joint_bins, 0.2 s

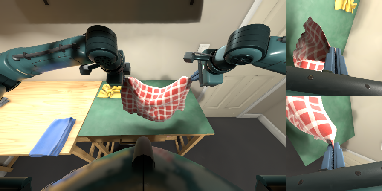R joints 97 60 -79 130 69 -88 -21, 455 -216 1170, 60 0 -80, 80 -1 60, 2. L joints 94 33 -77 123 64 -99 -6, 457 90 1167, 59 1 -81, 81 0 59, 2. Torso joints 479. Base. Head 0 45. Camera 110 0 1409, 71 0 -71, 0 -100 0

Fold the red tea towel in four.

126 141 130 129 126 135 118 1 128 133 127 132 125 129 125 0 128 128 128 128 128 128
